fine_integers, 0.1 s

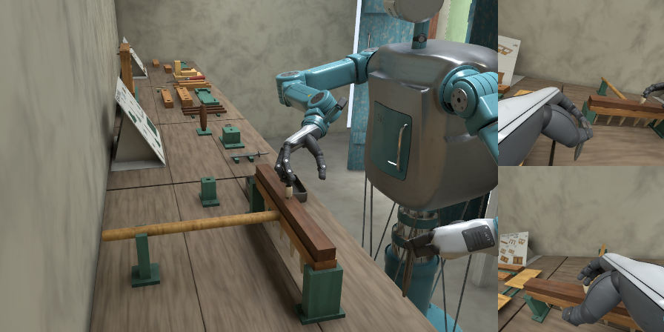R 490 232 208, 1 77 -64, 100 -1 1, 58, tips 15 10 124, 21 83 126, 2 84 126. L 390 509 179, 16 -80 -58, -98 -20 0, 4, tips 16 -34 124, 16 -60 126, 7 -45 63. Base. Camera 844 1089 594, -23 -90 -37, -97 25 0
48984,23230,20810,-17034,-17014,-8106,5833,1533,1030,12446,2139,8302,12579,228,8425,12612,39004,50884,17932,18418,-14996,9461,368,1573,-3379,12428,1623,-5958,12584,665,-4538,6269,0,0,0

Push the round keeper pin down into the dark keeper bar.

49064,22923,20505,-17095,-16944,-7990,5903,1541,1041,12448,2136,8322,12579,133,8467,12614,39037,50885,17911,18418,-14992,9458,0,1731,-4507,12069,1774,-4815,12230,662,-4538,6257,-7,21,0
